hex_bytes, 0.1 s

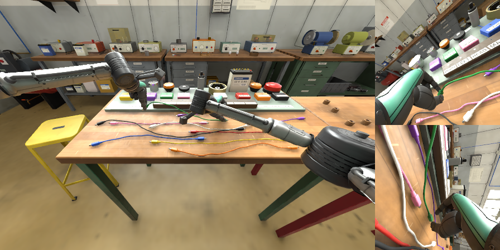R 159 335 462, 70 71 8, -5 -6 100, 10, tips 15 29 124, 15 64 125, 6 44 74, -10 40 66, -22 39 59. L -185 282 472, -2 100 9, 16 9 -98, 1, tips 15 -35 124, 16 -58 125, 6 -44 67, -10 -41 60, -21 -40 54. Base. Head 0 27. Camera 1222, 0 64 77, 100 0 0

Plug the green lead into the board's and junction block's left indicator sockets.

81E7F88258147FE80CF598008268008007E7800800800800800800800800800800800800800800800800FE8800800800800800800800800800800800800800800800800800800800800
